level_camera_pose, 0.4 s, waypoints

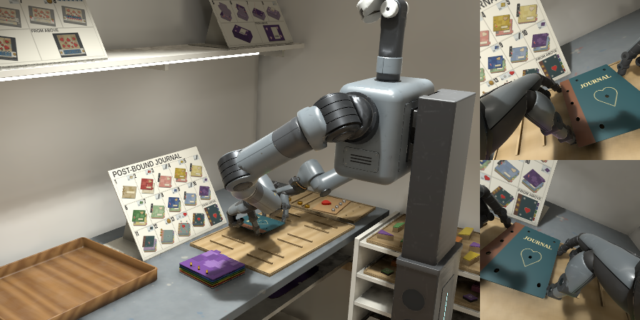R 148 770 1986, -19 96 -18, -69 0 72, 45, tips 16 5 124, 27 89 125, 6 44 75, -13 40 67. L 36 770 1868, 15 97 21, 84 -1 -55, 61, tips 16 7 124, 28 -99 125, 6 -44 75, -13 -40 67. Base. Camera 806, 1 27 96, 100 -3 0
R537693746481596482431500572045t500500500i500500500m500500500r500500500 L509692717515597521584499445061t500500500i500500500m500500500r500500500 B500500500

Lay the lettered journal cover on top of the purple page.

R532685734480596481432500573044t504501500i500499500m500499499 L505685706515597521583499444061t503500500i500502500
